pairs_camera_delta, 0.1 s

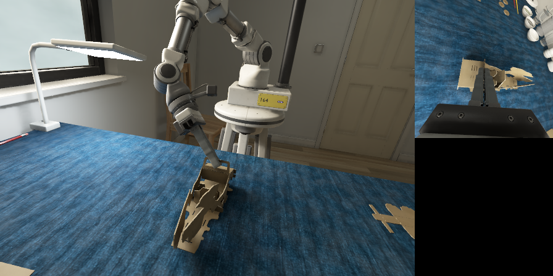R 20 58 512, 50 85 -14, -28 1 -96, 1. Camera 326, 7 -92 -38

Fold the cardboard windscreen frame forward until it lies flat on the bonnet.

position x=+1 y=-1 z=+4 rotation rx=-9.4 ry=-1.9 rz=+2.8 grip=+6
